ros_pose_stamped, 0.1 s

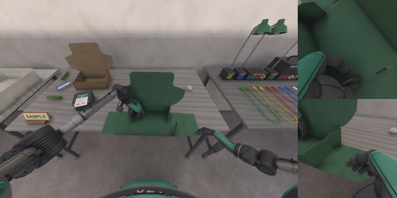R 312 -269 838, 8 64 -77, 97 12 20, 88, tips 15 -5 124, 21 99 125, 4 98 125, -12 99 122, -27 97 106. L 488 107 817, 2 33 -95, -2 95 32, 21, tips 22 -46 122, 24 -59 122, 3 -106 126, -12 -107 122, -28 -107 100. Base. Head 0 43. Camera 102 -1 1376, 69 0 -72, 0 -100 0
right_pose: {position: {x: 0.3121, y: -0.2690, z: 0.8379}, orientation: {x: -0.599, y: -0.724, z: -0.289, w: 0.182}}
right_gripper: {position: 0.0884}
right_thumb: {thumb_x: 0.0151, thumb_y: -0.0049, thumb_z: 0.1243}
right_index: {index_x: 0.0213, index_y: 0.0986, index_z: 0.1254}
right_middle: {middle_x: 0.0041, middle_y: 0.0985, middle_z: 0.1254}
right_ring: {ring_x: -0.0124, ring_y: 0.0991, ring_z: 0.1217}
right_little: {little_x: -0.0274, little_y: 0.0969, little_z: 0.1061}
left_pose: {position: {x: 0.4884, y: 0.1069, z: 0.8167}, orientation: {x: -0.010, y: 0.986, z: 0.165, w: 0.011}}
left_gripper: {position: 0.0215}
left_thumb: {thumb_x: 0.0218, thumb_y: -0.0461, thumb_z: 0.1220}
left_index: {index_x: 0.0239, index_y: -0.0590, index_z: 0.1219}
left_middle: {middle_x: 0.0034, middle_y: -0.1061, middle_z: 0.1259}
left_ring: {ring_x: -0.0124, ring_y: -0.1067, ring_z: 0.1220}
left_little: {little_x: -0.0280, little_y: -0.1075, little_z: 0.0997}
base: {forward: 0.0000, left: 0.0000, turn_left: 0.000}
head: {pan: 0.000, tilt: 0.750}

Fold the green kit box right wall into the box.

right_pose: {position: {x: 0.2993, y: -0.2861, z: 0.8316}, orientation: {x: -0.627, y: -0.674, z: -0.311, w: 0.237}}
right_thumb: {thumb_x: 0.0151, thumb_y: -0.0048, thumb_z: 0.1243}
right_index: {index_x: 0.0213, index_y: 0.0984, index_z: 0.1255}
right_middle: {middle_x: 0.0041, middle_y: 0.0988, middle_z: 0.1254}
right_ring: {ring_x: -0.0124, ring_y: 0.0989, ring_z: 0.1217}
right_little: {little_x: -0.0282, little_y: 0.0987, little_z: 0.1049}
left_pose: {position: {x: 0.4884, y: 0.1117, z: 0.8020}, orientation: {x: -0.009, y: 0.983, z: 0.183, w: 0.001}}
left_gripper: {position: 0.0064}
left_thumb: {thumb_x: 0.0215, thumb_y: -0.0728, thumb_z: 0.1061}
left_index: {index_x: 0.0206, index_y: -0.0421, index_z: 0.1154}
left_middle: {middle_x: 0.0044, middle_y: -0.1044, middle_z: 0.1274}
left_little: {little_x: -0.0291, little_y: -0.1072, little_z: 0.1000}
base: {forward: -0.0001, left: 0.0000, turn_left: 0.000}
